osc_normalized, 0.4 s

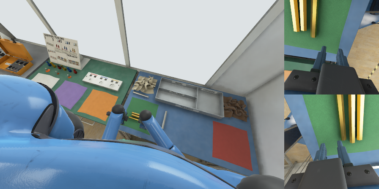R 312 67 48, 0 1 -100, 100 -2 0, 30. L 296 236 53, 0 0 -100, -100 3 0, 29. Base. Camera 94 20 896, 49 15 -86, 29 -96 0

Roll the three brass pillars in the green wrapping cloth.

[-0.129, -0.122, -0.101, 0.000, 0.000, 0.000, 0.35, -0.017, -0.061, -0.120, 0.000, 0.000, 0.000, 0.37, 0.000, 0.000, 0.000]
